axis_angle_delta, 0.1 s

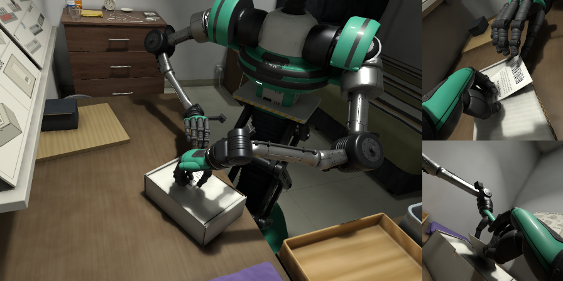R 371 -63 899, 71 57 -42, 32 27 91, 30, tips 15 23 124, 21 68 126, 4 68 125, -13 69 122, -27 71 109. L 464 -21 860, -8 -7 -99, -4 100 -7, 16, tips 15 -31 125, 21 -62 125, 4 -63 125, -13 -63 122, -28 -65 109. Base. Camera 976 294 1402, -73 -40 -56, -54 83 11

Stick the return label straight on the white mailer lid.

right position: -0.1 0.0 0.0; thumb: 0.0 0.0 0.0; index: 0.0 0.0 0.0; middle: 0.0 0.0 0.0; ring: 0.0 -0.1 0.0; little: 0.0 0.0 0.0
left position: -1.1 0.2 -1.1; rotation: -0.31 0.94 -0.12 0.2; gripper: 1.7; thumb: 0.0 0.0 0.0; middle: 0.0 0.0 0.0; little: 0.0 0.0 0.0
base: 0.0 0.0 0.0
